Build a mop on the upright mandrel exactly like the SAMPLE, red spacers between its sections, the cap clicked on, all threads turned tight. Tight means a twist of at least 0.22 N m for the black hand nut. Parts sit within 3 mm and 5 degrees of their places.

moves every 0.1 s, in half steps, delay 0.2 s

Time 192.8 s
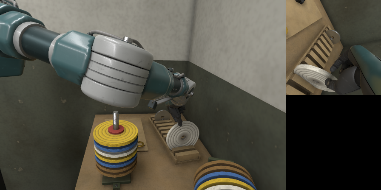C521 R540592415538592510474500597008t515530625i516562625m506544575r490540566l478539559e489518322

hold
hold
hold
hold
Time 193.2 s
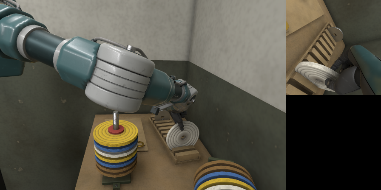C521 R542597415538592510474500597008t515530625i516562625m506544575r490540566l478539559e490521325

hold
Rt500507499i500497500
hold
Rt500506500i500496501
Rt500499500i500498500
Rt500507497i501492497m500500499r500500499
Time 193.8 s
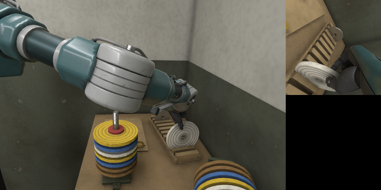C521 R542597415538592510474500597002t515535624i516561625m506544575r490540566l478539559e490521325

R496500500t502518493i503483493m500500497r500500497l501500497
Rt503525489i504478490
Rt503524490m500500497r500500497
R498494500i503478490m500500497r500500497l501501498
